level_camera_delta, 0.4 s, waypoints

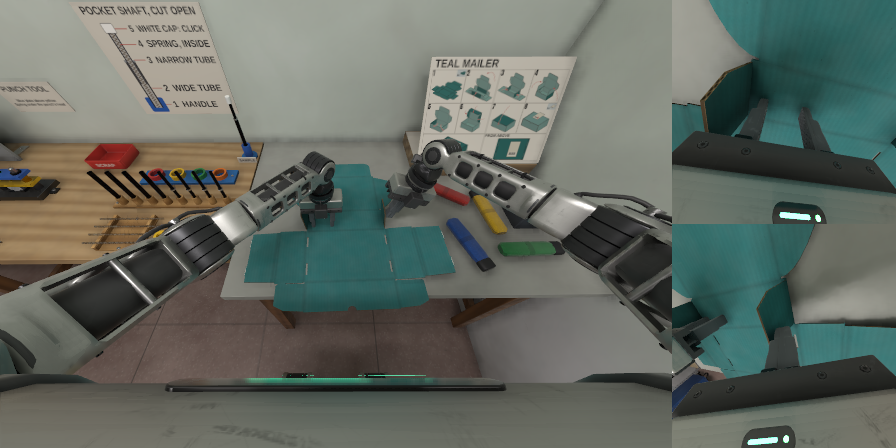R 153 500 391, -34 94 -1, 94 34 4, 0. L -40 551 394, 0 100 0, 100 0 4, 44. Base. Head 0 55. Camera 1325, 0 82 58, 100 0 0

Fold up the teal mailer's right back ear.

R455528499500500483500 L500511500500500500500 B500500500 E499499
